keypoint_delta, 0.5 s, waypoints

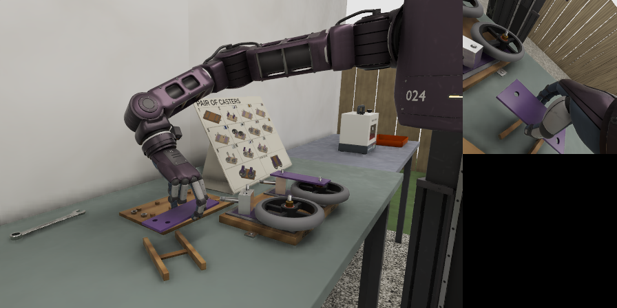R -84 229 572, 0 100 0, 80 1 -60, 45, tips 13 9 105, 20 67 105, 6 67 106, -8 35 48, -18 35 43. Base. Camera 307, 0 21 98, 100 -1 0

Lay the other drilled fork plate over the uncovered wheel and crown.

R518442467523500502477500498t502524496i499487499m499488497r500499501l500500500 B500500500
